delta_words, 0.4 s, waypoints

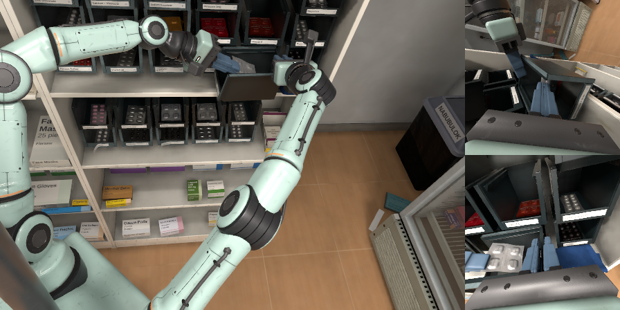R 192 592 720, -15 44 88, 99 0 17, 11. L 71 602 694, 87 47 15, -47 88 -8, 0. Camera 690, 9 81 57, 99 -11 0

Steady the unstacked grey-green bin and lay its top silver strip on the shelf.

R right 0 tipaway 0 close 3 L left 124 down 11 near 17 ccw 2 close 1
